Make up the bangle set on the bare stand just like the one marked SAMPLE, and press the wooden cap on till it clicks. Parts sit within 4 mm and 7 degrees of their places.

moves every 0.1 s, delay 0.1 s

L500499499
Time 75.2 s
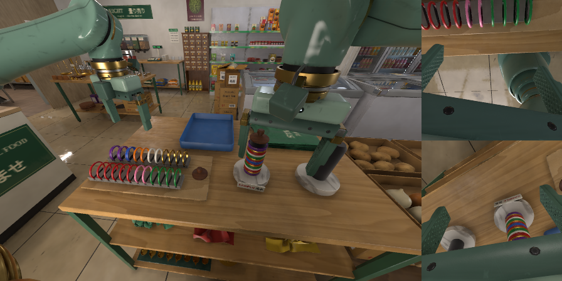C536 R530547297500600500408500539110e588500256 L443548337500600500593500462110e387517297 E523535

R500500499 B500502501
B499506503
L499500500 B498513505
B497520508
B496526511
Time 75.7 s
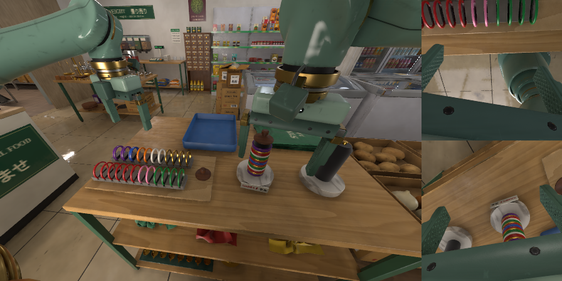C536 R530547297499600500408499539110e588500256 L443548337500600500593500462110e387517297 E522535

B495531513
B495536515
B494541517
B493545519
B492548520
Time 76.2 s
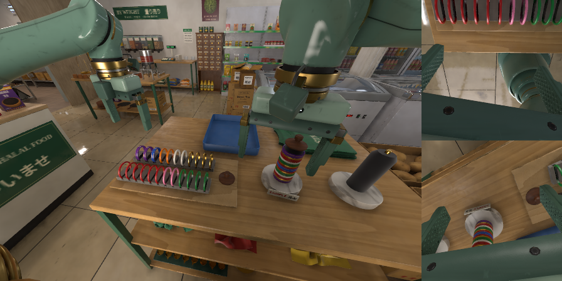C536 R530547297500600500408500539110e588500256 L443548337500600500593500462110e387517296 E522535

B492551521
B492552521
B492553522
B492553522
B492551522
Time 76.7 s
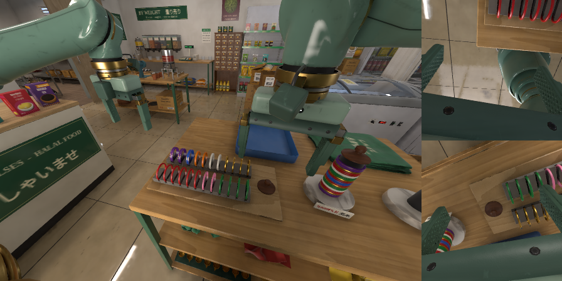C536 R530547297500600500408500539110e589500256 L443548337500600500593500462110e388517296 E523535

R501499499 B492550521
B493547519
B493544518
B494540517
B495534514
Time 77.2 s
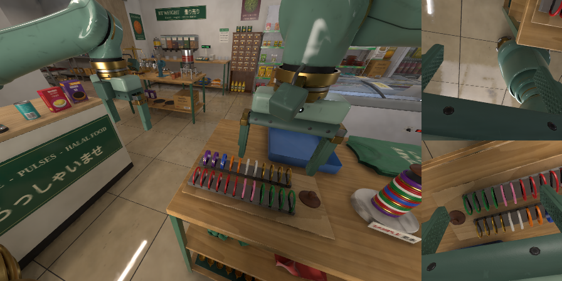C536 R530547297500600500408500539110e589500256 L443548337500600500593500462110e388517296 E523535

B496529512
B496523510
B497517507
B499510504
hold
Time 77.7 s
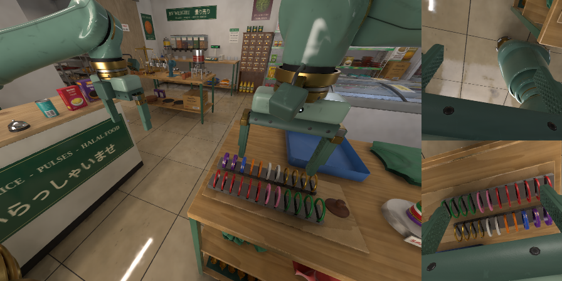C536 R530547297500600500408500539110e589500256 L443548337500600500593500462110e388517297 E523535

hold
hold
hold
hold
hold
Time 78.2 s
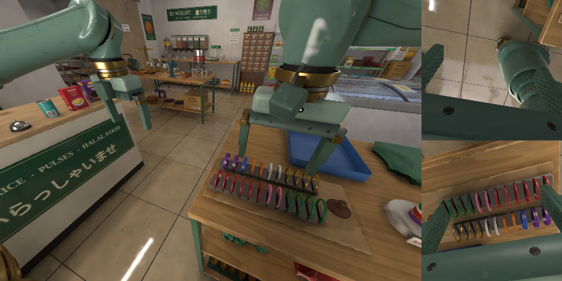C536 R530547297500600500408500539110e588500256 L443548337500600500593500462110e388517297 E523535

hold
hold
hold
R500501500 L500501500
R501507500e501506502 L501507500e500503500
R501516501e503514504 L501516501e500509500
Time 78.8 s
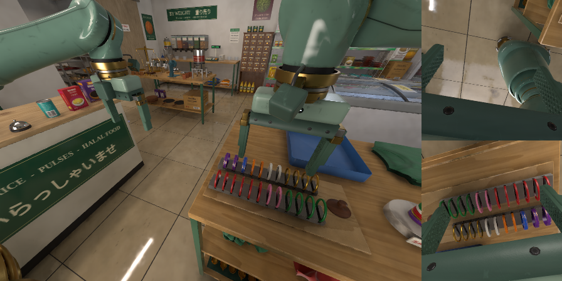C536 R530547297500600500408500539110e588500256 L443549337500600500593500462110e387517296 E523535

R501523501499500500500e504521507 L500523502499500500500e500515500
R500526501e505523508 L500526501e499517500
R499521500e505520506 L500521499500500500500e499514499
R499516498e504518505 L500518499e499516501
R500511497501500500500e503515503 L501514500e501518503
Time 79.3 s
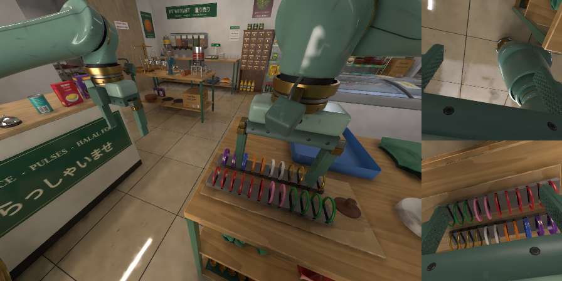C536 R528548292500600500408500539110e588500255 L441550333500600500593500462110e385515291 E523535

R500504498e502507501 L501507501e502511503
hold
hold
hold
hold
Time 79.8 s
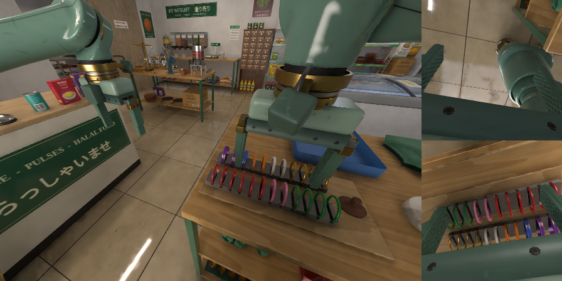C536 R527546290500600500408500539110e588498254 L441549331500600500593500462110e384514291 E523535

E496500
E477499
E445498
E412497
E387496
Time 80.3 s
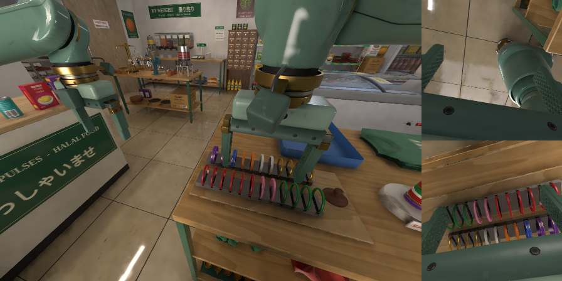C535 R515546294500600500402500521110e582499269 L423549319500600500598500480110e375514268 E512535

E379495
E388496
E416497
hold
hold
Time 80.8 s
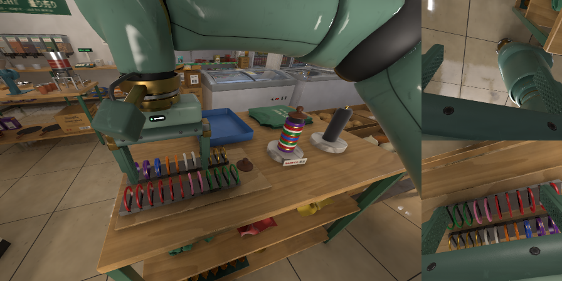C534 R479547293500600500405500469110e549499305 L387550267500600500595500532110e371515200 E482534

hold
hold
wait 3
R500499499
R500499499500501500500
R499499500500504501500
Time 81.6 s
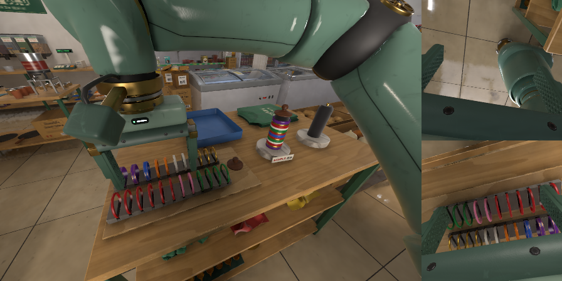C534 R477547292500600500406500467110e547499306 L386550265500600500594500534110e371515196 E480534

R499499501500507501500
R498499501500510501500
R497498501500513501500
R497498501500516502500
R497497502499519502500e500505503
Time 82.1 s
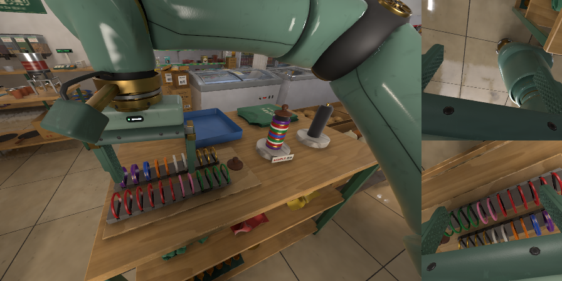C534 R476546293497600500401497488110e547499306 L386550265500600500594500534110e371515196 E480534

R496497502499522502500
R495497503499525503500
R494497503498527503500
R494496503498530503500e498508505
R494496504497533503500e499508505
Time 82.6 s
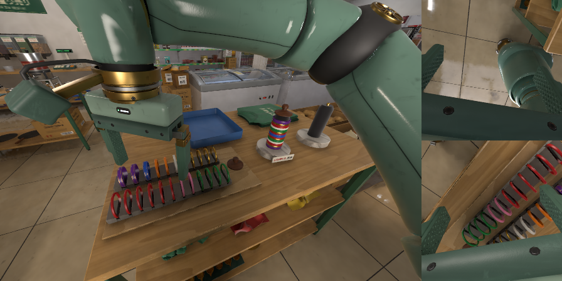C534 R473544295492600499407493535110e546502308 L386549265500600500594500534110e371515196 E480534

R493496505496535504500e500508505
R493496505496536504500
R493495505495539504500
R493495505494540504500
R493495506493542504500
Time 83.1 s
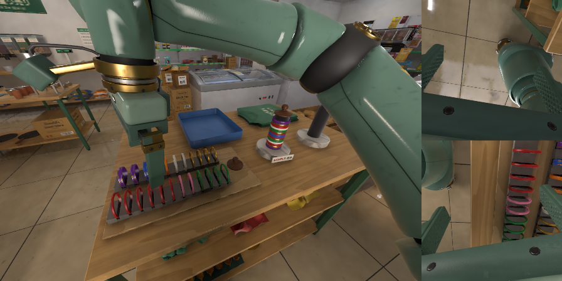C534 R469542298484599498452494588110e546505310 L386550265500600500594500534110e371515196 E480534

R493495507492543503500e498508504
R494495507491544503500e498510505
R493495507491544503500e498509504
R494495507490544503500
R494495508489545503500
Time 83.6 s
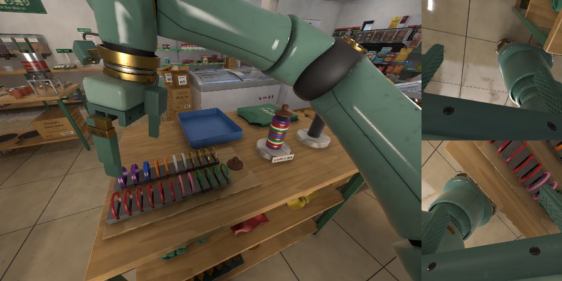C534 R466539301477597497531510595110e545509312 L386549264500600500594500534110e371514196 E480534

R494494509488545504500
R495495508487544503500
R495496508487543503500
R495496509487542502500
R495496509486541502500
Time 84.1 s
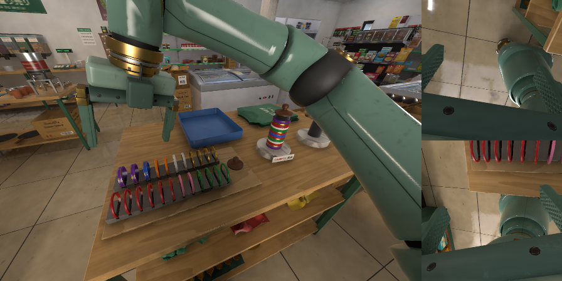C534 R463537306469595496588530538110e546513313 L386549264500600500594500534110e371514196 E480534

R496496508486540502500
R497497508486539502500
R497497508486537502500
R497497508486534502500
R497497508487532501500
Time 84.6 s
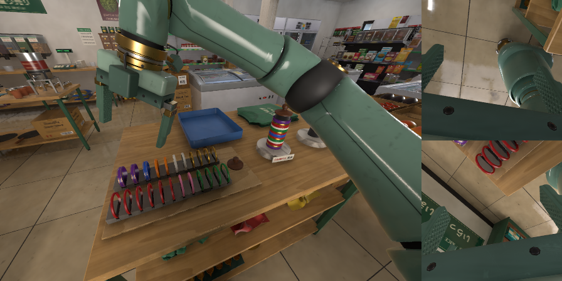C534 R461535311462592496587534464110e545516315 L386549264500600500594500534110e371514196 E480534

R498498507488530501500
R499498506488528501500
R499498506489525501500
R499498506490522501500
R499499504491519501500
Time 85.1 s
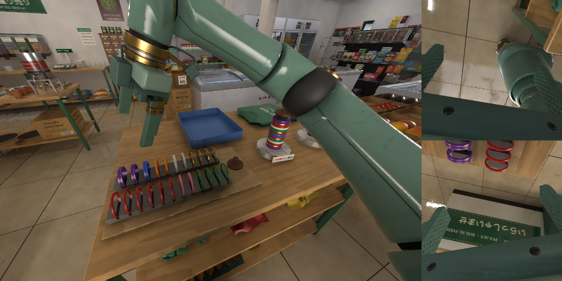C534 R460534315458591496557522421110e545519316 L386549264500600500594500534110e371514196 E480534

R499499504493516501500
R500499503494513500500
R500499502495510500500
R500499501497507500500
hold
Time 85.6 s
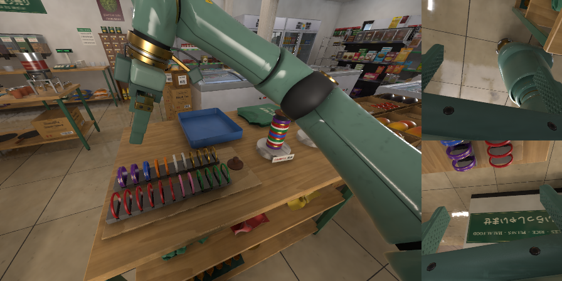C534 R459534317457590496537513408110e545520316 L386549264500600500594500534110e371514196 E480534

R500500500499501500500
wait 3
R501499499
hold
R501498499
hold
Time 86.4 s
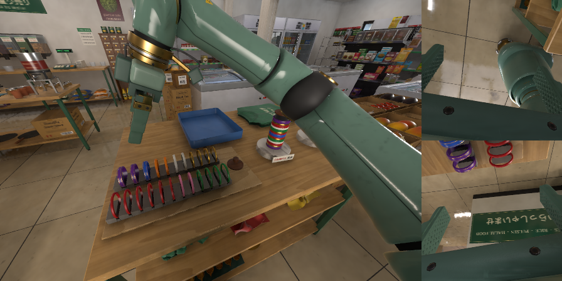C534 R459534317457590495536513408110e545520316 L386549264500600500594500534110e371514196 E480534

R501499499
hold
hold
R498504501
R494510504500500500497
R489518508
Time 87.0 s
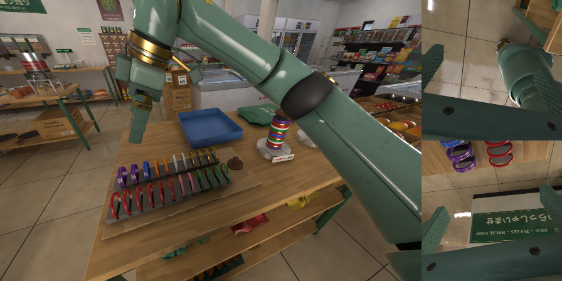C534 R459535317457590495536513408110e544522316 L386549264500600500594500534110e371514196 E480534

R484525512501500501490
R479531516
R475534519500500500492
R475538519500500500500
R477539517
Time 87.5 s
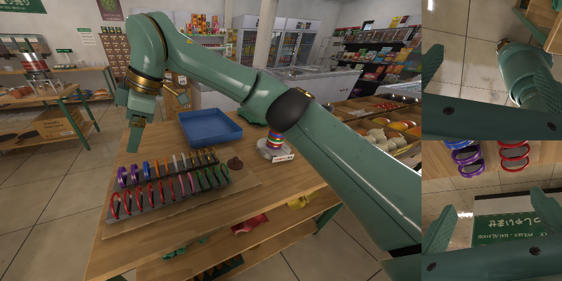C534 R448551325457590495537512408089e536531316 L386549264500600500594500534110e371514196 E480534

R481537514501501501500
R486532511
R491523507
R495515504501500500497
R498507502501500500497
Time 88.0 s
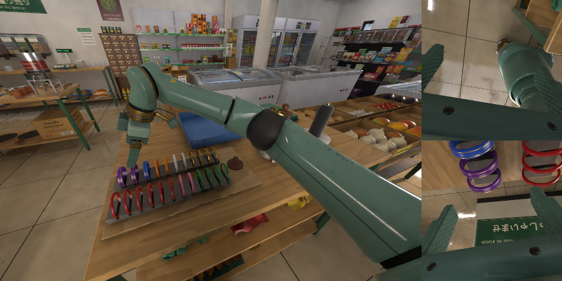C534 R440568332456590496536513408089e530539315 L386549264500600500594500534110e371514196 E480534

hold
hold
R500499499
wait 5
R500499500
hold
hold
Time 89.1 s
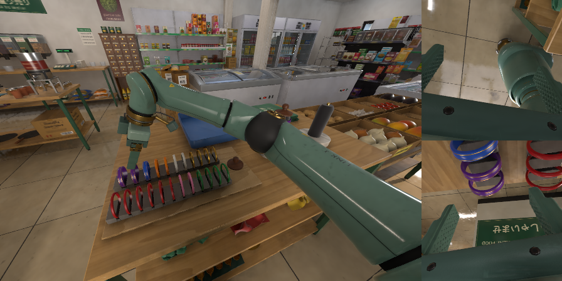C534 R439569332456590496536514408086e530539315 L386549264500600500594500534110e371514196 E480534

hold
R498505501
R495511502
R492519504499501500500
R490526507
R491531507
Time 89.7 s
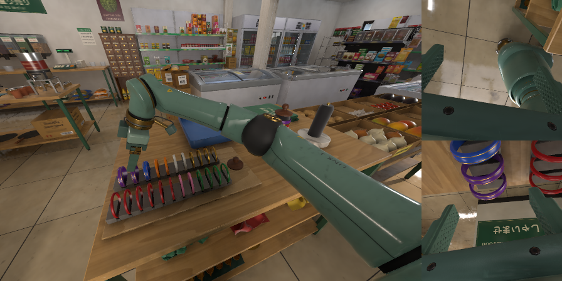C534 R437575334456590496535513407086e526543314 L386549264500600500594500534110e371514196 E480534

R493534505
R496532504
R498529503e497520496
R500522503
R500515502
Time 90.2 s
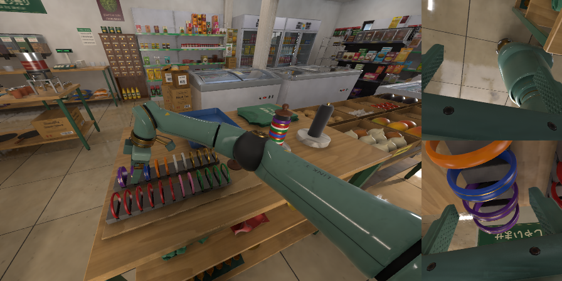C534 R434592337456590495535512407086e524553312 L386549264500600500594500534110e371514196 E480534

hold
R500502500
hold
R501499499500501500478
hold
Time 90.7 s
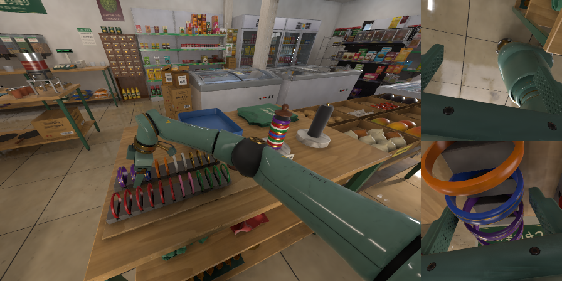C534 R434595337456590496535513407086e524554312 L386549264500600500594500534110e371515196 E480534

hold
hold
R500498500
R500493500
R500485499501500500490
R501473497
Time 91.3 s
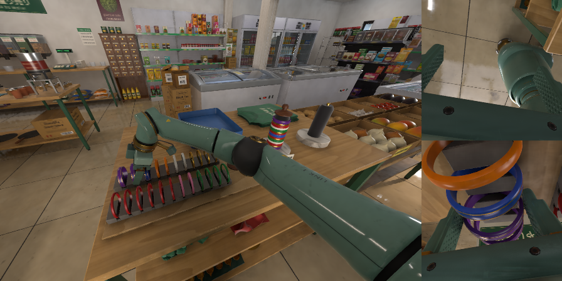C534 R434592337456590496534513407071e524552312 L386549264500600500594500534110e371515196 E480534

R504463496
R512456498501499499500
R522455501502498497500
R535463508505497494500
R544473514507496492500
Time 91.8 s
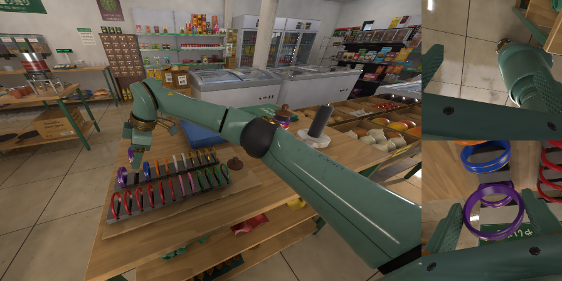C534 R443572338460592500537516409071e531539316 L386549264500600500594500534110e371515196 E480534

R550479518507495492500
R552480519507495491500
R552481520507495491500
R552481520508495491500
R552481520508495491500
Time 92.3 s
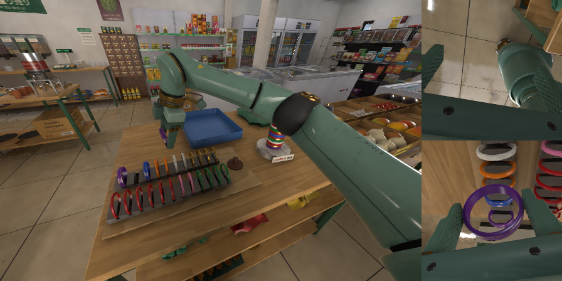C534 R469561348473596510548522415071e549528319 L386549264500600500594500534110e371515196 E480534

R553480519508496491500
R553480519508496491500
R552480520508495491500
R551480520508495491500
R551480520508496491500
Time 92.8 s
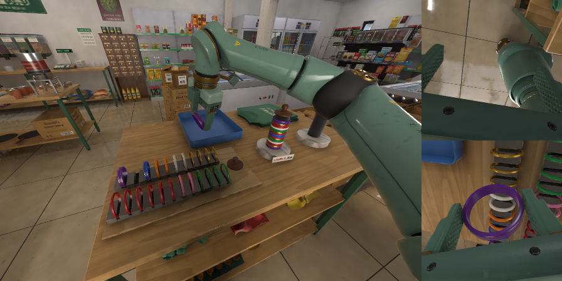C534 R497551358487596523558526423071e566518316 L386549264500600500594500534110e371515196 E480534

R552480520508496491500
R552479520508495491500
R552479520508495491500
R552479520508496491500
R552480520509496491500
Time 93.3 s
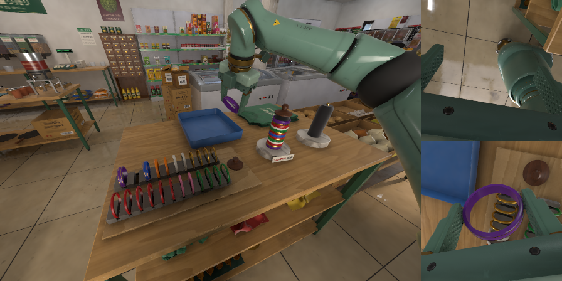C534 R524540368499593536569527432071e581511310 L386549264500600500594500534110e371515196 E480534

R551481519509496491500
R552482520508496491500
R553484521508496491500
R553487520509495491500
R553489520509495491500
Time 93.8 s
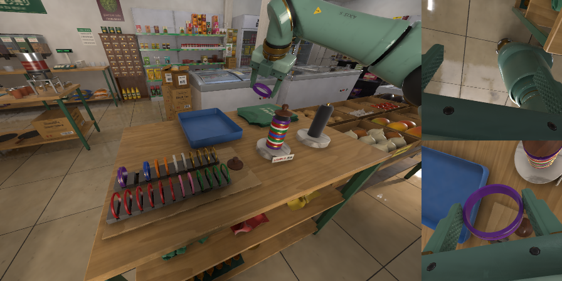C534 R552532379509586550578525443071e593510304 L386549264500600500594500534110e371515196 E480534

R554491520509495491500
R554493520509495491500
R553496520509496491500
R553499521509496491500
R552502520509495491500
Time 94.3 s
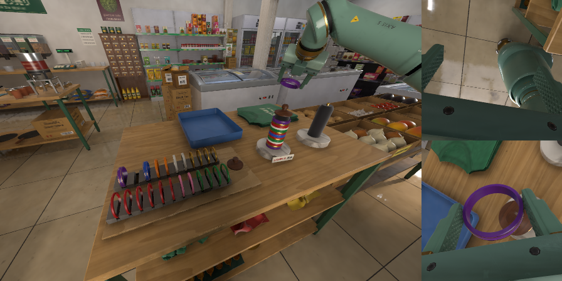C534 R583529391518574565587519455071e605516299 L386549264500600500594500534110e371515196 E480534

R552504520509495491500
R552506520510495491500
R550509519509495491500
R550512519509495492500
R549514519509495492500
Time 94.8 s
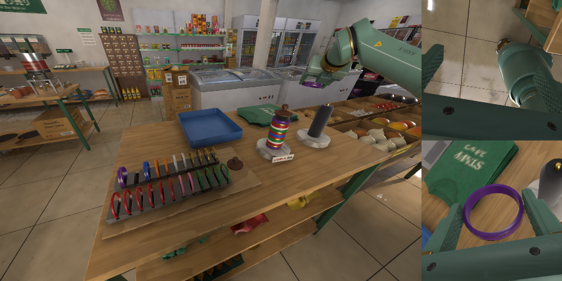C534 R608533401522561576593511464071e614526294 L386549264500600500594500534110e371515196 E480534

R549517519509496492500
R547518518509496492500
R542517515508496493500e506511496
R535514513507496494500e502507499
R526510510506497495500
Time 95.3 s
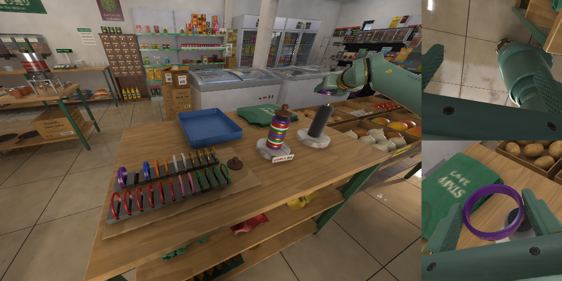C534 R632543410523546586596502473071e617533293 L386549265500600500594500534110e371515196 E480534

R517507506504498497500
R508504503
hold
hold
hold
hold
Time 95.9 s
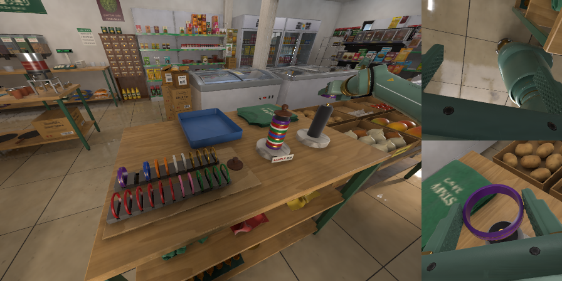C534 R636545412523542588597500474071e617534293 L386550265500600500594500534110e371515196 E480534

hold
hold
R499499499
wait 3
R501506497
R501512493
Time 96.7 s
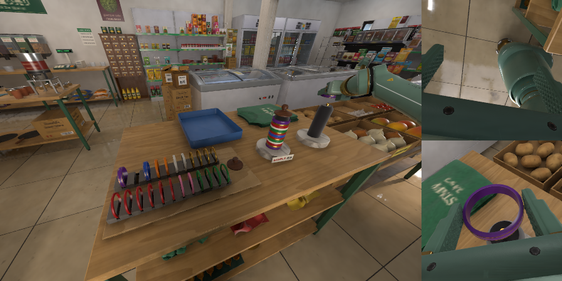C534 R636545412523542588597500474071e617535293 L386550265500600500594500534110e371515196 E480534

R501518491
R501523491
R500526495
R500528498
R500530499
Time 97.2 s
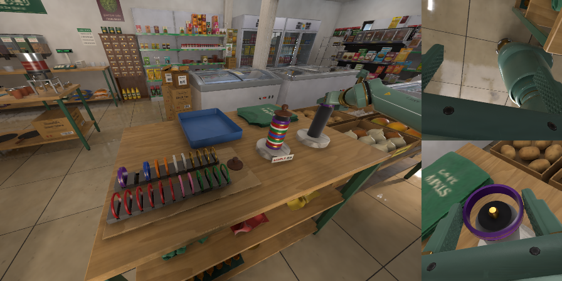C534 R636557408523542588597500474071e621539289 L386550265500600500594500534110e371515196 E480534

R500532499
R500534499
R500533499
R500527499
R500518499
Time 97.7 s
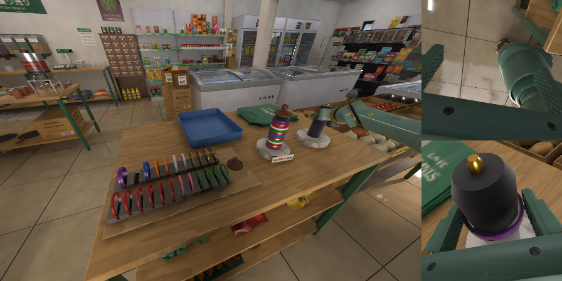C534 R637574408523542588597500474071e621544289 L386550265500600500594500534110e371515196 E480534

R500508499
R500502499
hold
hold
R500504500
R500510500
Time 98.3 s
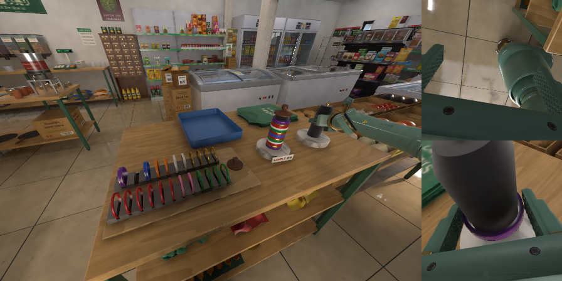C534 R637578408523542588597500474071e621544289 L386550265500600500594500534110e371515196 E480534

R500518500
R500525499499500501500
R500528499e496506505
R499527499e495505507
R500521500
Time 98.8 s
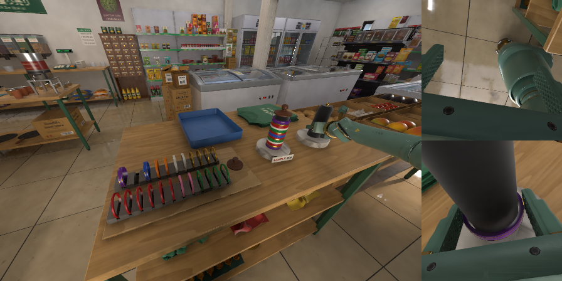C534 R637589408523543587597501474071e619547291 L386549264500600500594500534110e371514196 E480534

R500513499500500500517
R500506499
hold
hold
hold
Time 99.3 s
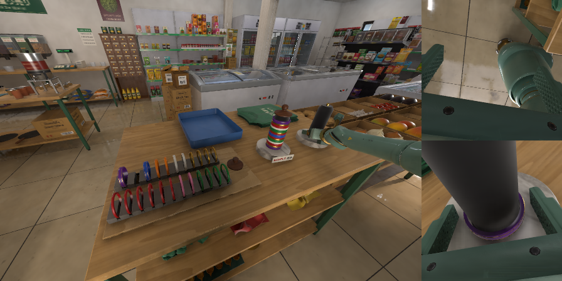C534 R637594408523543587597500474088e618549292 L386550265500600500594500534110e371515197 E480534

hold
R498498494
R497494488499500501500
R495488479498501503500
R491484471497502504500
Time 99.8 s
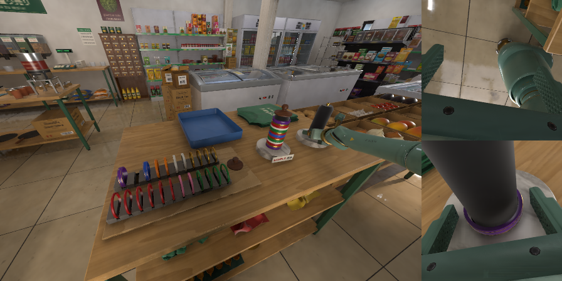C534 R636593405523544587596501474088e622547287 L386550265500600500594500534110e371515196 E480534

R484481464495503505500
R478481460493504507500
R471483459491505509500
R467486460489505510500
R464488462489505511500
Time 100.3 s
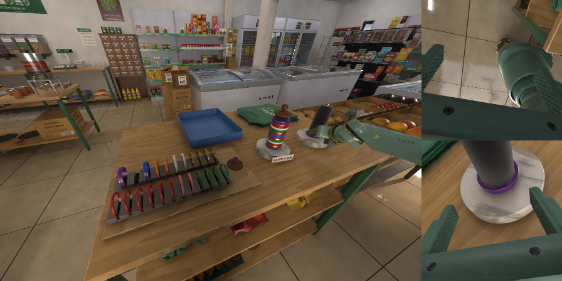C534 R624584385523556580594509466088e630544272 L386550265500600500594500534110e371515197 E480534

R462489462488506512500
R461489463488506512500
R460489464488506511500
R458490465487507512500
R457490467487507512500
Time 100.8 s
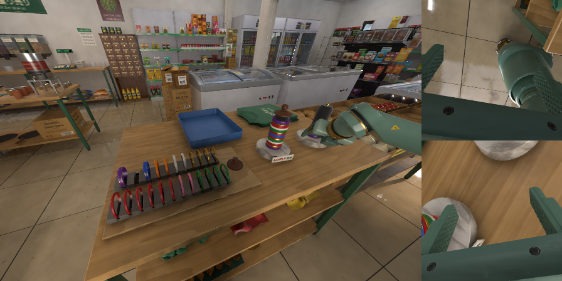C534 R604578366518575564586520453088e631543270 L386550265500600500594500534110e371515197 E480534

R456490470487506512500
R454491473488506512500
R454492477488507512500
R453492480487507512500
R451493483487506512500e484492529
